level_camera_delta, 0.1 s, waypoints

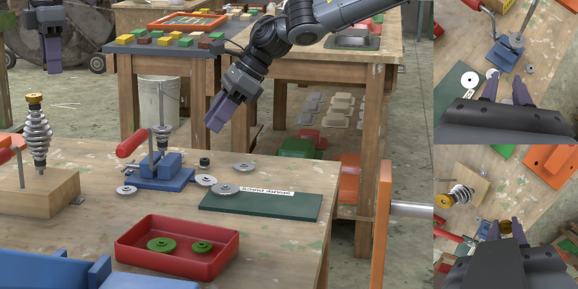R -333 281 1289, 0 100 0, -47 0 88, 27. L -8 393 1265, -56 82 -8, -17 -2 99, 32. Base. Camera 513, 0 33 94, 100 0 0

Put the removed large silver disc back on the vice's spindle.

R501499500500500500473 L490540480500517505531 B500500500
